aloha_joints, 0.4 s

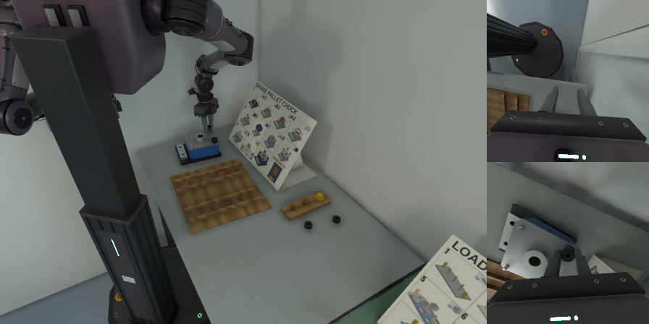R joints 56 15 -92 56 -62 -21 -122, 481 -85 845, 0 0 -100, 93 -36 0, 27. L joints -43 0 4 130 -34 -86 -14, 228 202 940, 0 0 -100, 70 71 0, 37. Torso joints 924. Base. Camera -671 -554 1590, 76 21 -61, 24 -97 -2
[-0.756, -0.008, 0.066, 2.263, -0.591, -1.495, -0.241, 0.33, 0.974, 0.254, -1.607, 0.986, -1.076, -0.370, -2.127, 0.24, 0.924, 0.000, 0.000, 0.000]

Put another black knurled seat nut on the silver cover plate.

[-0.755, -0.009, 0.067, 2.264, -0.592, -1.497, -0.243, 0.33, 0.856, 0.260, -1.373, 0.959, -1.112, -0.532, -1.413, 0.00, 0.924, 0.000, 0.000, 0.000]
